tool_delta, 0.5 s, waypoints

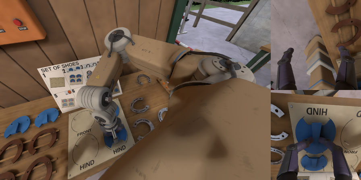R -108 536 159, -2 100 -1, -92 -3 -40, 10, tips 0 -14 144, 0 13 146. L -418 503 -139, 0 100 0, -2 0 100, 126, tips 0 75 146, 0 -74 147. Base. Head -51 50. Camera 600, 0 76 65, 100 0 0

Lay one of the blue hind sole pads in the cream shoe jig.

R500500525500500500490t500535476i500450457 L500500500500500500500 B500500500
